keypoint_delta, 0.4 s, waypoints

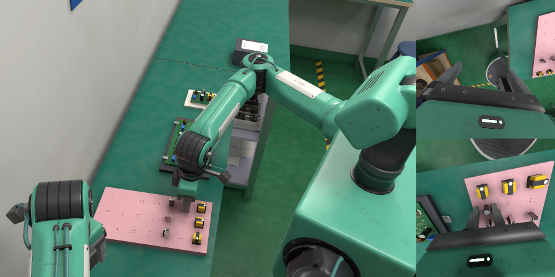R 39 883 741, 1 100 0, -10 0 -99, 29. L -160 691 385, 0 100 0, 49 0 87, 110. Camera 915, 7 65 76, 99 -11 0

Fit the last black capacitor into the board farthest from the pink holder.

R500500500497500471503500529 L500500500500500500500500500
